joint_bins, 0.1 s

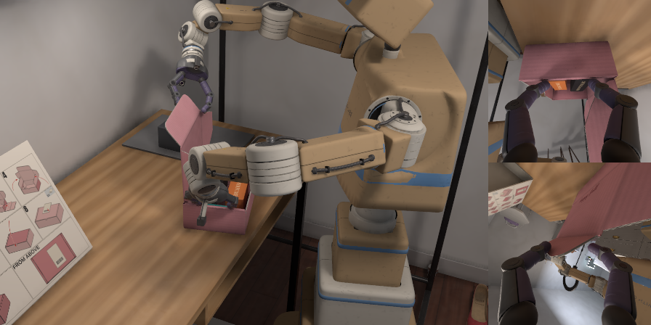R joints 102 18 -98 44 -60 63 -75, 512 -74 260, -13 84 -53, -86 -36 -36, 60, tips 0 -38 146, 0 38 147. L joints 98 42 -116 98 -31 25 -28, 418 130 89, -1 -68 -74, 100 -3 1, 62, tips 0 39 146, 0 -40 146. Torso joints 465. Base. Camera 237 1336 897, 8 -87 -49, -99 -11 3

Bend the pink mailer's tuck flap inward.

125 134 132 138 132 122 118 123 128 128 128 128 128 128 128 128 128 128 128 128 128 122 128 128 128 128 129 128 128 128 128 128
